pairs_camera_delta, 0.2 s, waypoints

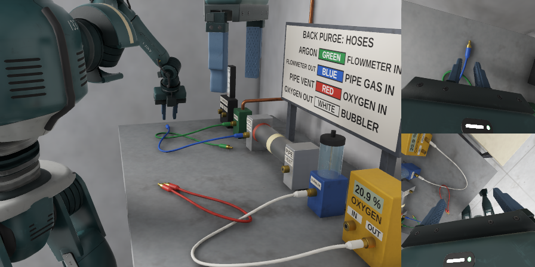R 50 -80 529, 0 95 31, -46 28 -84, 110. L -118 -67 1434, -8 74 67, 97 -8 21, 28. Base. Camera 1288, 0 -95 -31

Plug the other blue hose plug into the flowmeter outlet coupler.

R: position x=+0 y=+0 z=+0 | L: position x=+0 y=+1 z=+0 rotation rx=+0.0 ry=+0.1 rz=+0.2 | base forward=+0 left=+0 turn_left=+0.0
